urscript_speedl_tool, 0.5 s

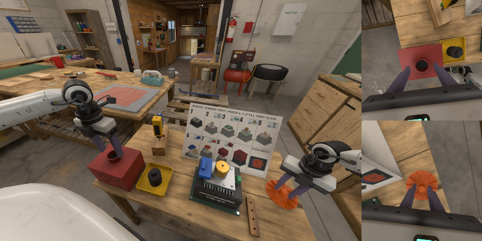R 437 545 221, 0 100 0, 68 0 -73, 38. L -287 403 316, 0 100 0, 96 0 -29, 80. Base. Camera 577, 0 61 79, 100 0 0

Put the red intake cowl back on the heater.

speedl(in_tool([0.000, 0.000, 0.000, 0.00, 0.00, 0.00]), a=5) # right
rq_move(255) # right
speedl(in_tool([0.000, 0.000, 0.000, 0.00, 0.00, 0.00]), a=5) # left
rq_move(96) # left
set_base([0.000, 0.000, 0.000])
